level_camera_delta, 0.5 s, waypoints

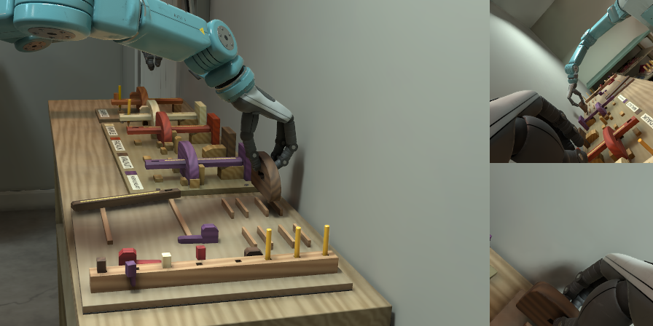R 51 333 1139, 2 100 1, 96 -2 27, 13, tips 15 31 124, 24 59 126, 7 59 125. L -211 260 1699, 20 85 -49, -31 53 79, 5, tips 15 -37 124, 21 -56 125, 4 -57 125. Base. Camera 424, 1 28 96, 100 -4 0

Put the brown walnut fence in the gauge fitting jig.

R435453596500500500487t501515495i498492497m499494497 L500500500500500500501t500500500i500500500m500500499 B500500500
